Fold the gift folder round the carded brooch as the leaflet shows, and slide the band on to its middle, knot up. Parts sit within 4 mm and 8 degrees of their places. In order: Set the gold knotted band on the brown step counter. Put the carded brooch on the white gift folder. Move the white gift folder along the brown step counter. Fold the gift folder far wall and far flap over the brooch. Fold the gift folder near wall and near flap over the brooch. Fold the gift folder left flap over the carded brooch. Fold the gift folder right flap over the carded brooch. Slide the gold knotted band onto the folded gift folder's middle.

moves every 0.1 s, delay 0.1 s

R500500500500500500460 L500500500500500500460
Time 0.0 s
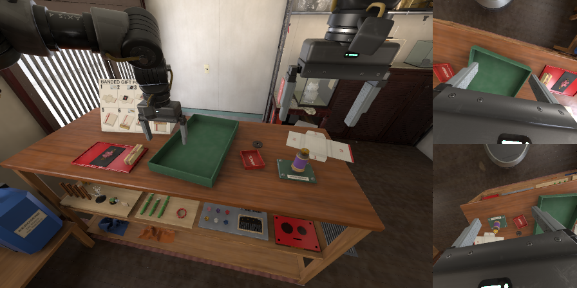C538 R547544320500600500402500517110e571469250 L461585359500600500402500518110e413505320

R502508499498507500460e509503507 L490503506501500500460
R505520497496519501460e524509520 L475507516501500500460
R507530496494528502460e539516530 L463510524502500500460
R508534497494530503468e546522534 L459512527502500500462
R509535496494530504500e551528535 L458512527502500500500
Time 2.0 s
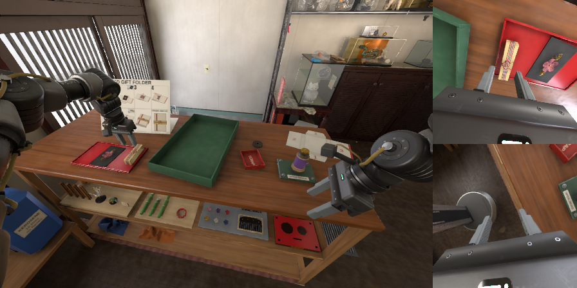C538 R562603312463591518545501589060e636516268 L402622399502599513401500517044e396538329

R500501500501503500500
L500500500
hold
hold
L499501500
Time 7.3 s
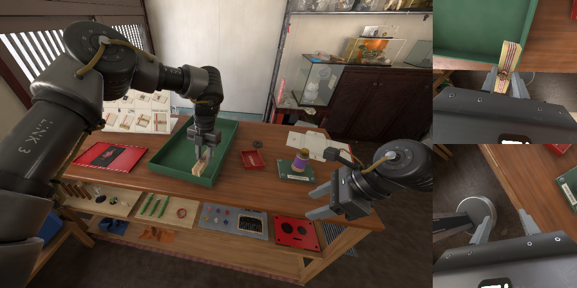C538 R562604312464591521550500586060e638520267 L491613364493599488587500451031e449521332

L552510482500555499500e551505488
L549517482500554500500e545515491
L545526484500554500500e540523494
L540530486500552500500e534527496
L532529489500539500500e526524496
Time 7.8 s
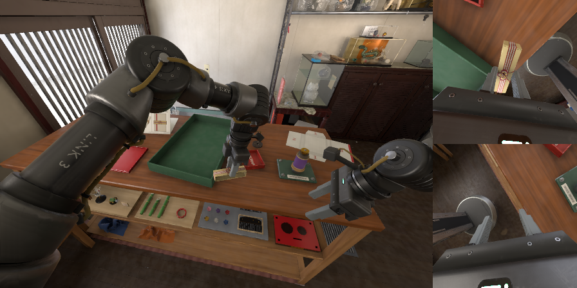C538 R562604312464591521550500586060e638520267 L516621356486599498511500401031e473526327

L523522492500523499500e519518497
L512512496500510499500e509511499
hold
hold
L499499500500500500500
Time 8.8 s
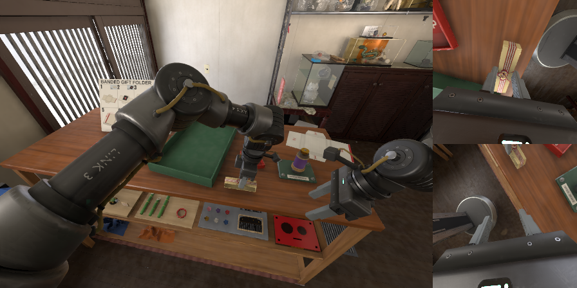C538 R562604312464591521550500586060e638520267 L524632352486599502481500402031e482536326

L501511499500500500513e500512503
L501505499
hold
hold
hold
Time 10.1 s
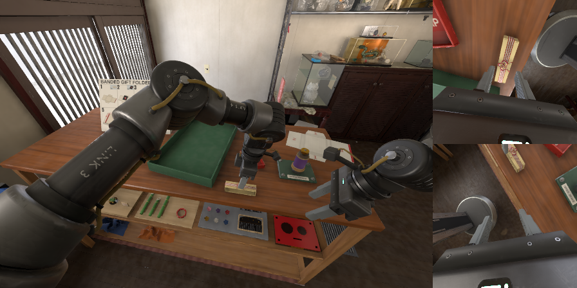C538 R562604312464591521550500586060e638520267 L523626351486599502483500401044e481535326

L468475487500472498540e457475510
L462482484500466497540e451479511
L460486483500465497535e449482509
L459487482500464497500e446485507
L459488482500465498500e447489505
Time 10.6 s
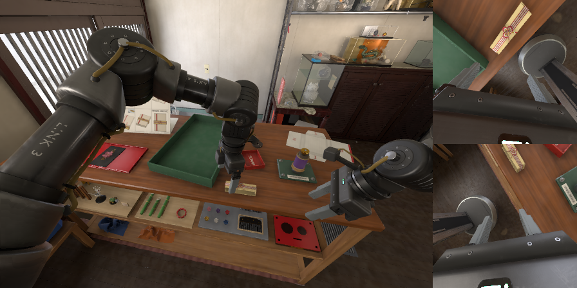C538 R562604312464591521550500586060e638520267 L507615344491600497533501405110e460523331

L459488482501465498500e447493504
L459488482501464498500
L460488483501465498500
L459488482502464499500e449494494
L459488482502464499500e454485487
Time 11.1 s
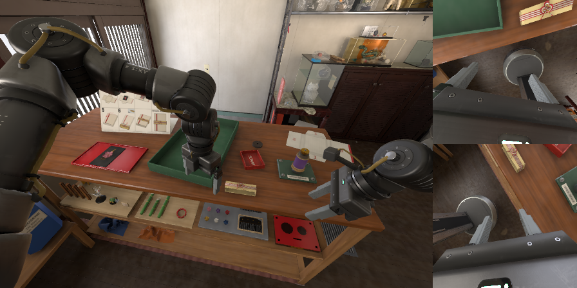C538 R562604312464591521550500586060e639520267 L487609336497600496581500441110e433520332

L460488482502465499500e457484484
L466489485502465499500e462488485
L472492488502467500500
L483496493501478500500
hold
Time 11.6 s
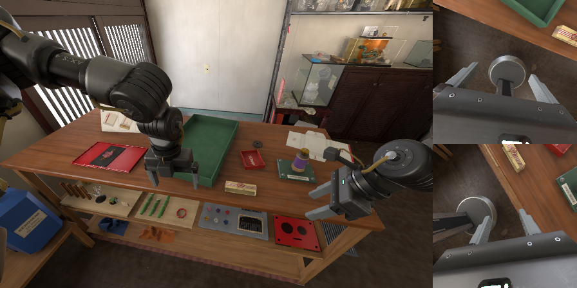C538 R562604312464591521550500586060e639520267 L470604329500600500600500496110e412514326

hold
hold
hold
hold
B501500504
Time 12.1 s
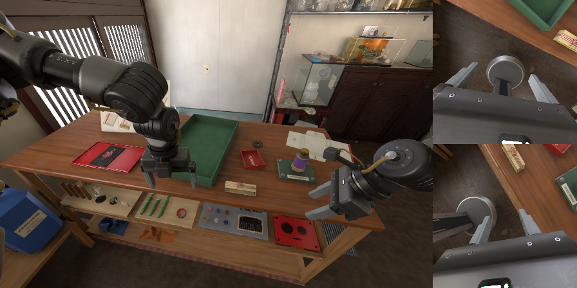C538 R562604312464591521550500586060e638520267 L469604328500600500600500500110e410514325

B502500510
B502500518
B503500526
B505500534
B506500541
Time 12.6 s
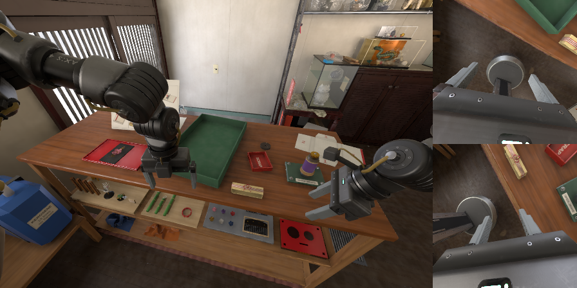C538 R562604312464591521550500586060e639520265 L469604328500600500600500500110e412514326

R499500501 L499500500 B507500547
R499500501 B508500553
B509500558
R499500500 L499500500 B510501564
B510501568
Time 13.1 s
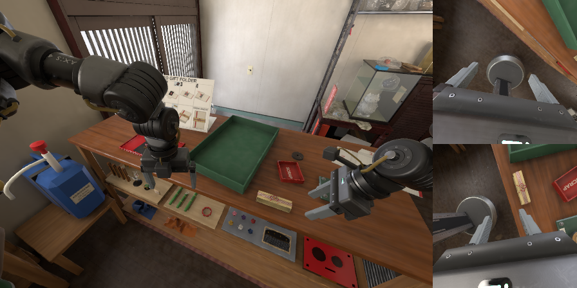C538 R562604312464591521550500586060e639520264 L469604328500600500600500500110e413514327

B511501572
B511501576
B512501580
R499500500 L499500500 B512501582
B513501583
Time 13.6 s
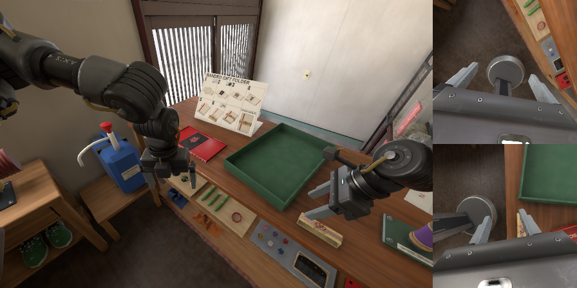C538 R562604312464591521550500586060e639520263 L468604328500600500600500500110e413514327

B513501583
B513501586
B512501585
B512501582
B512501581
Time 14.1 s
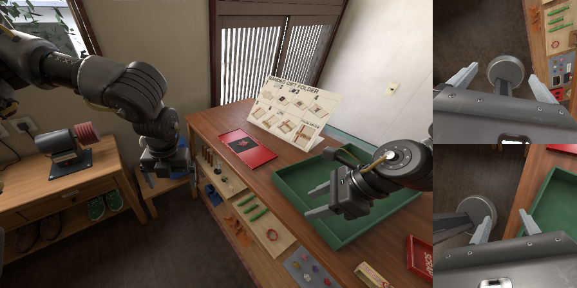C538 R562604312464591521550500586060e640520263 L468604328500600500600500500110e413514327

B512501579
B511501575
B511501571
B510501566
B509501562
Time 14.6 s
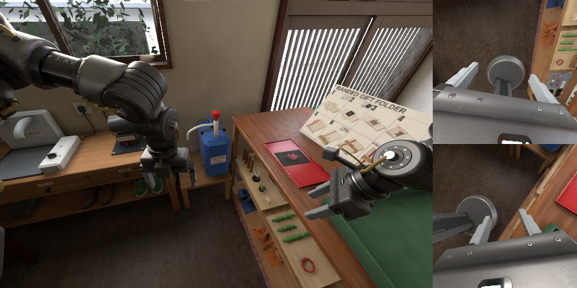C538 R562604312464591521550500586060e639520264 L468604328500600500600500500110e413514326

B508501557
B508501552
B507501544
B506501538
R501500499 L501499500 B504500530
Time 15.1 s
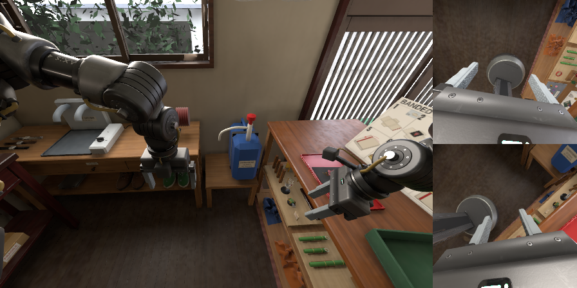C538 R562604312464591521550500586060e639520265 L468604328500600500600500500110e412514326

B503500523
B502500516
R501499499 L501500500 B502500509
hold
R501500500 L501500500
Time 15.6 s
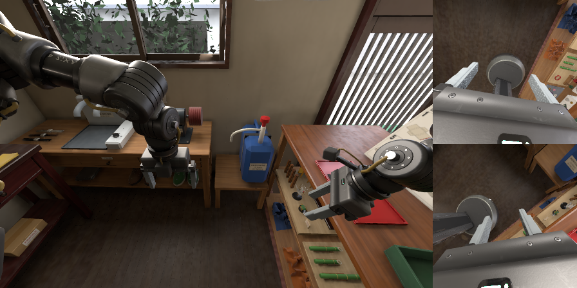C538 R562604312464591521550500586060e639520267 L469604328500600500600500500110e411514325

hold
hold
hold
hold
R519500510500501500500
R539499519
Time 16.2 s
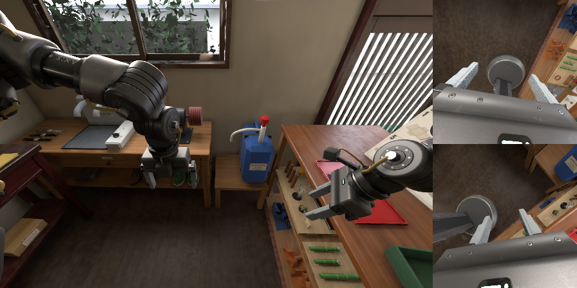C538 R562604312464591521550500586060e639520267 L469604328500600500600500500110e411514325

R552499524500502500500
R554500525500502500500e518519480
R552499526500502500500e514518485
R551499526500502500500e509512490
R551499526500503499500e506508494
